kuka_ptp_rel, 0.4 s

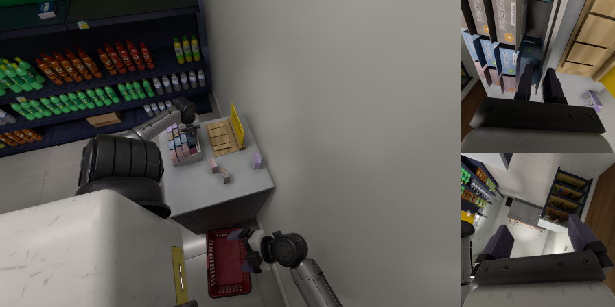R joints 58 12 -101 104 102 -68 64, 210 72 241, -71 19 -68, 18 -88 -44, 94. L joints -37 33 44 96 47 -86 59, 136 646 151, 0 0 -100, 100 1 0, 22. Torso joints 623. Base. Head 74 60. Camera 178 64 895, 13 48 -87, 96 -27 0

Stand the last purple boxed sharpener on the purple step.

L: PTP_REL {A1 -1.12, A2 0.46, A3 1.82, A4 2.85, A5 1.09, A6 -2.48, A7 1.15}
L: GRIP(21.8)
